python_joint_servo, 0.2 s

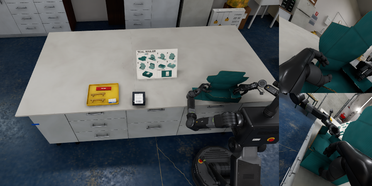R joints 56 46 -58 95 -74 56 128, 468 -102 57, 5 31 -95, 12 94 31, 43, tips 16 23 123, 23 82 126, 6 82 125, -9 41 60, -21 40 57. L joints 25 32 -17 81 118 -50 -11, 529 148 74, -8 -97 -23, -96 13 -24, 28, tips 15 -26 125, 24 -68 125, 9 -70 126, -10 -41 66, -22 -39 59. Torso joints 274. Base. Camera -690 865 1466, 65 -2 -76, -3 -100 0
right.servo_j([0.979, 0.799, -1.004, 1.666, -1.291, 0.986, 2.226])
right.gripper.move(0.043)
right.move_thumb(0.016, 0.023, 0.123)
right.move_index(0.023, 0.082, 0.126)
right.move_middle(0.006, 0.082, 0.125)
right.move_ring(-0.009, 0.041, 0.060)
right.move_little(-0.021, 0.040, 0.057)
left.servo_j([0.439, 0.553, -0.290, 1.409, 2.057, -0.878, -0.190])
left.gripper.move(0.028)
left.move_thumb(0.015, -0.026, 0.125)
left.move_index(0.024, -0.068, 0.125)
left.move_middle(0.009, -0.070, 0.126)
left.move_ring(-0.010, -0.041, 0.066)
left.move_little(-0.022, -0.039, 0.059)
torso.move(0.274)
base.move(0.000, 0.000, 0.000)

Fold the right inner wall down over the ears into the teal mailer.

right.servo_j([0.982, 0.797, -1.004, 1.661, -1.291, 0.989, 2.226])
right.gripper.move(0.042)
right.move_thumb(0.017, 0.024, 0.124)
right.move_index(0.023, 0.081, 0.125)
right.move_middle(0.007, 0.082, 0.125)
right.move_ring(-0.009, 0.041, 0.059)
left.servo_j([0.441, 0.554, -0.312, 1.385, 2.042, -0.883, -0.167])
left.gripper.move(0.026)
left.move_thumb(0.015, -0.025, 0.125)
left.move_middle(0.004, -0.063, 0.125)
left.move_ring(-0.010, -0.041, 0.065)
left.move_little(-0.021, -0.039, 0.059)
